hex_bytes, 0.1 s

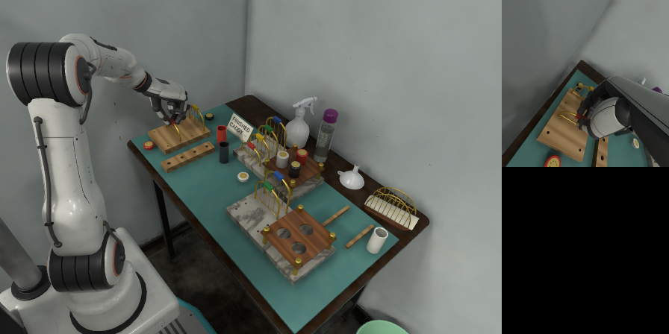R -245 705 975, 4 100 2, 78 -4 62, 7, tips 21 53 177, 34 81 178, 8 81 177, -14 58 81, -31 59 73. Base. Camera 808, 3 69 73, 100 -5 0

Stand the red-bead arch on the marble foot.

800800800800800800FFF800800800800800800800800800800800800800800800800800800
